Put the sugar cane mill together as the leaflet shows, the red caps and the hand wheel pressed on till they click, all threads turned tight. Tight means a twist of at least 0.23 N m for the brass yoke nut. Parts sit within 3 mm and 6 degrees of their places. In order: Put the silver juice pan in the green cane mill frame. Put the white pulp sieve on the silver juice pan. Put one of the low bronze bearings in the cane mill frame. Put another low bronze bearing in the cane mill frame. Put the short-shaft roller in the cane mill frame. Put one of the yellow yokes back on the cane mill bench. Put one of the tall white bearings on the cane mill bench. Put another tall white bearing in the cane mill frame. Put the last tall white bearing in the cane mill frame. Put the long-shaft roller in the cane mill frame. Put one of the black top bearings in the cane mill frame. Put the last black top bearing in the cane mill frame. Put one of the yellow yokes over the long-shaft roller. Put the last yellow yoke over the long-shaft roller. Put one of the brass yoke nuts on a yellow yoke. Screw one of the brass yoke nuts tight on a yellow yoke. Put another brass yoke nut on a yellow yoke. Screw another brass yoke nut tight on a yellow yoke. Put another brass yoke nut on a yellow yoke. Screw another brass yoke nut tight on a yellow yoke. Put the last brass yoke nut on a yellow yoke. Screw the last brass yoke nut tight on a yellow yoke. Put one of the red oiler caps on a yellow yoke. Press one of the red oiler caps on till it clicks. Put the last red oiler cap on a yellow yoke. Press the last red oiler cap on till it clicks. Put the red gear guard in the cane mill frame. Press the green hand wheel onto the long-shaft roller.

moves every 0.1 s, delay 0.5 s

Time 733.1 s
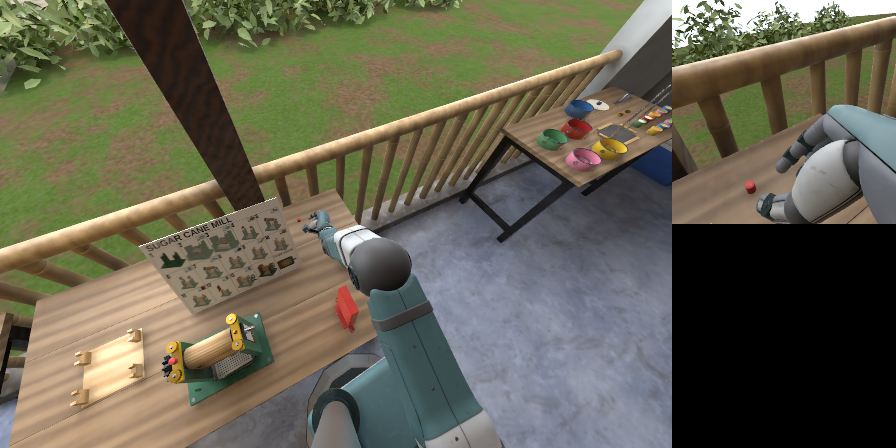C557 R472693376431566530540500592015t515525624i515568625m506543574e518589285 E560557

R494504507
R485510514500499500500
R477516521500498500500
R473519524501497500500
R476519521
R483519516500499500500
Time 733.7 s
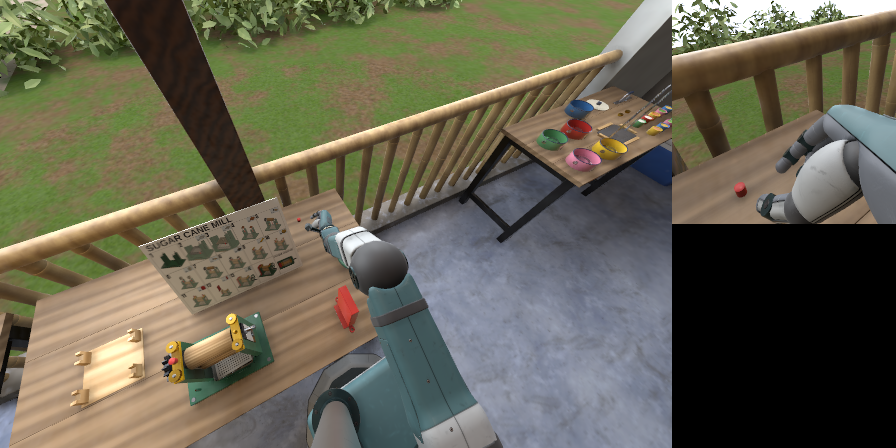C557 R474698380431566531542500591015t515525624i515568625m506543574e519596287 E560557

R491518509
R497516503
R500509500501500500500
R501503500
hold
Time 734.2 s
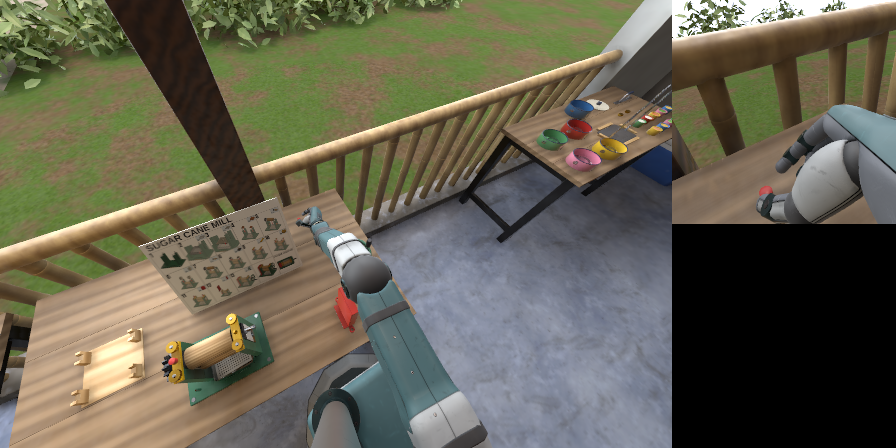C557 R463707390430566529538500592015t515525624i515568625m506543574e515615288 E560557

hold
Rt500505500i500495500
hold
Rt500505500i500495500
Rt500504500i501494500
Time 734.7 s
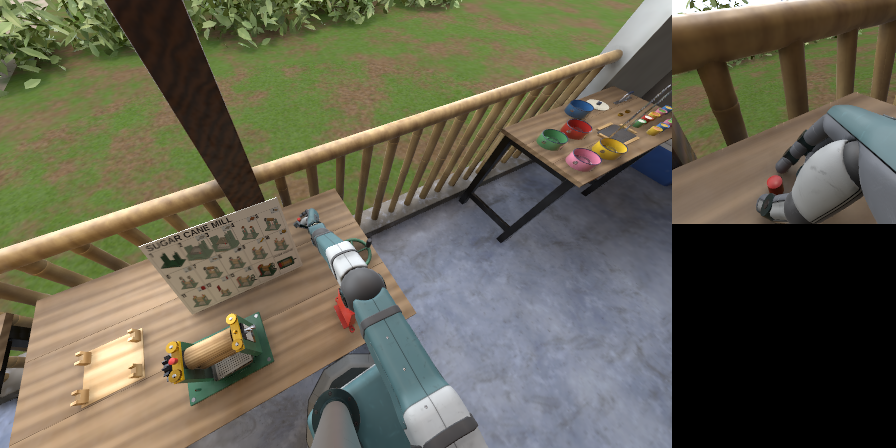C557 R460713392430566528537500593015t515525624i515568625m506543574e515626287 E560557

Rt500504500i501495500
Rt500504500i501494500
Rt500499500i500498500
Rt500503499i500495498m500500499
Rt501508498i501492497m500500497
